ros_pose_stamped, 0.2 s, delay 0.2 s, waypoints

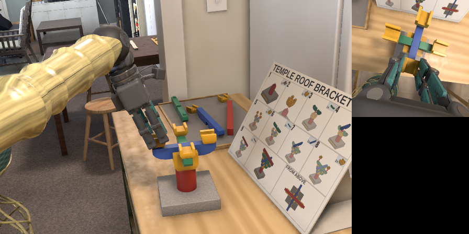R 561 -343 182, 33 -6 -94, -17 -99 0, 33. Camera 401 -1163 560, 23 90 -38, 96 -28 -7
pose: {position: {x: 0.5612, y: -0.3426, z: 0.1821}, orientation: {x: 0.982, y: -0.084, z: 0.169, w: 0.015}}
gripper: {position: 0.0333}

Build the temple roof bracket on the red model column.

pose: {position: {x: 0.5620, y: -0.3426, z: 0.1785}, orientation: {x: 0.982, y: -0.084, z: 0.169, w: 0.015}}
gripper: {position: 0.0255}
